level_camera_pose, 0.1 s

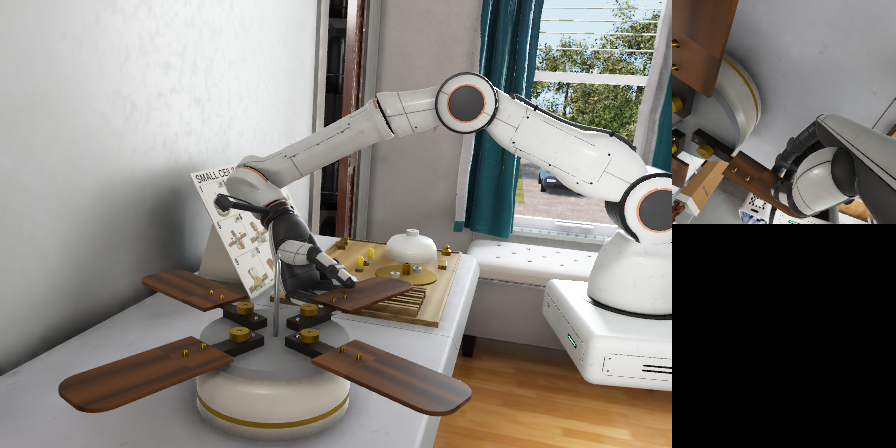R 32 323 927, 75 1 -66, 1 100 2, 2, tips 21 56 177, 34 78 178, 9 79 178, -14 61 79, -32 60 72. Base. Camera 432, 1 23 97, 100 -5 0
R508581482575501434501600502002t500500500i500500500m500500500r500500500l500500500 B500500500

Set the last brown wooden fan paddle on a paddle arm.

R508581482575501434501600502003t500499500i500501500m500502500l501500500
